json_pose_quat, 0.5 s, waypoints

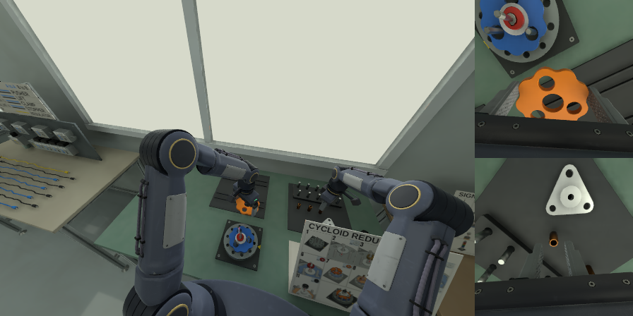R 588 -283 73, 0 0 -100, -78 63 0, 32. L 461 92 120, 0 1 -100, 55 84 1, 101. Base. Camera 56 21 762, 73 19 -65, 25 -97 0
{"right": {"position": [0.588, -0.283, 0.073], "rotation": [0.000, 0.430, -0.903, -0.002], "gripper": 0.032}, "left": {"position": [0.461, 0.092, 0.120], "rotation": [0.000, -0.285, -0.959, -0.005], "gripper": 0.101}, "base": [0.000, 0.000, 0.000]}

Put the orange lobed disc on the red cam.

{"left": {"position": [0.338, 0.099, 0.148], "rotation": [0.003, -0.411, -0.911, -0.004], "gripper": 0.091}}
